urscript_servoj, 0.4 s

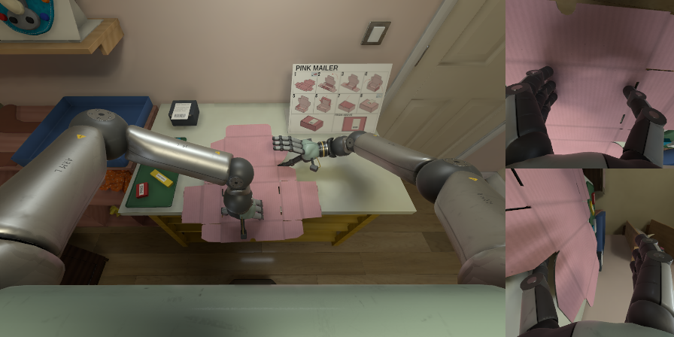R joints 60 33 -90 50 -29 65 33, 613 -105 98, -2 98 -21, 0 21 98, 126, tips 0 -76 145, 23 74 146, 0 74 146, -23 74 146. L joints 77 15 -113 109 -70 -34 96, 414 34 18, 24 -1 -97, -3 100 -1, 106, tips 0 63 145, 23 -62 147, 0 -61 147, -23 -61 147. Torso joints 794. Base. Head 0 55. Camera 127 -2 710, 57 0 -82, 0 -100 0
servoj([1.0406, 0.5821, -1.5641, 0.8691, -0.4981, 1.1407, 0.5710]) # right
rq_move(0) # right
set_thumb([0.000, -0.076, 0.145]) # right
set_index([0.023, 0.074, 0.146]) # right
set_middle([0.000, 0.074, 0.146]) # right
set_ring([-0.023, 0.074, 0.146]) # right
servoj([1.3516, 0.2544, -1.9670, 1.9090, -1.2197, -0.5910, 1.6726]) # left
rq_move(41) # left
set_thumb([0.000, 0.063, 0.145]) # left
set_index([0.023, -0.062, 0.147]) # left
set_middle([0.000, -0.061, 0.147]) # left
set_ring([-0.023, -0.061, 0.147]) # left
set_torso([0.794])
set_base([0.000, 0.000, 0.0000])
set_head([-0.0016, 0.9600])

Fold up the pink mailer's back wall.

servoj([1.0115, 0.5720, -1.5205, 0.8951, -0.4884, 1.1123, 0.5774]) # right
set_thumb([0.000, -0.075, 0.145]) # right
set_index([0.023, 0.073, 0.147]) # right
set_middle([0.000, 0.073, 0.147]) # right
set_ring([-0.023, 0.074, 0.147]) # right
servoj([1.3624, 0.2729, -1.9187, 1.8087, -1.2121, -0.4162, 1.5503]) # left
rq_move(43) # left
set_thumb([0.000, 0.062, 0.145]) # left
set_index([0.023, -0.060, 0.147]) # left
set_base([0.000, 0.000, -0.0004])
set_head([-0.0035, 0.9599])
